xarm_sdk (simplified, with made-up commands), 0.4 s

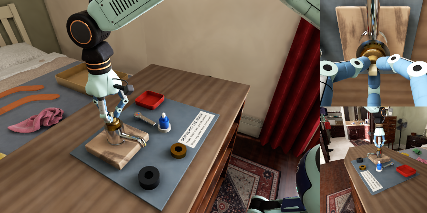R 579 189 135, 0 0 -100, 50 87 0, 11, tips 0 -14 144, 11 6 143, -11 7 144. Base. Camera 198 482 487, 46 -67 -58, -84 -54 -4
arm.set_servo_cartesian([579.3, 188.7, 135.2, 179.9, 0.0, 150.2])
arm.set_gripper_position(64)
arm.move_thumb(0.0, -13.9, 144.3)
arm.move_index(11.3, 6.4, 143.4)
arm.move_middle(-10.8, 7.3, 143.6)
base.move(0.0, 0.0, 0.0)

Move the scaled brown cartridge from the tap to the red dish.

arm.set_servo_cartesian([578.2, 188.2, 144.4, 180.1, -0.1, 150.2])
arm.set_gripper_position(171)
arm.move_thumb(0.0, 14.9, 124.7)
arm.move_index(-22.4, -13.1, 112.2)
arm.move_middle(22.0, -12.9, 112.8)
base.move(-0.2, -0.1, 0.0)
